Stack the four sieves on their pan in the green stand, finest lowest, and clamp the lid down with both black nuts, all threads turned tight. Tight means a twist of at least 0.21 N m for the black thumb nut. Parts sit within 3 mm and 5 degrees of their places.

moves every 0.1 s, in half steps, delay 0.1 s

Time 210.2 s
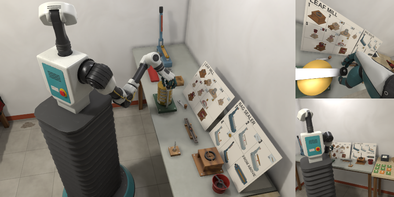C540 R534748579500600500599500485038t515521624i524573625m507573626r490540565l479539559e462739529

R498496496500380500500
R497496499500382500500
R496496502502386499500
R496496502502388499500
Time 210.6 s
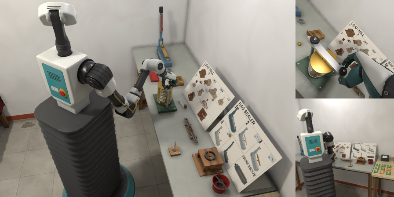C540 R534748578500600499580501560038t515521624i524573625m507573626r490540566l479539560e473742511

R496496502501388502500t500505500i500496500m500494500
R496496500501386502500i500501500
R496496500501384502500i500501500m500494500
R497496499501382502500t500504500m500494500
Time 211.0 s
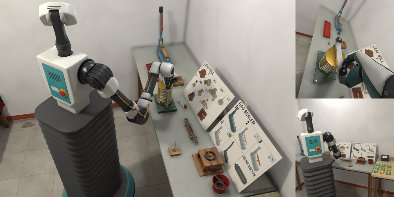C540 R534748578501600499517501599031t515525624i524572625m507568626r490540566l479539560e491735497

R498496501501396502500t500499500m500495500
R498496501502470504500t500501500m500499500
R496498502501554502500t500505499i500498500m500499499l500500499
R495496498500606500500t500511497i500495499m500498498r500500497l500500497
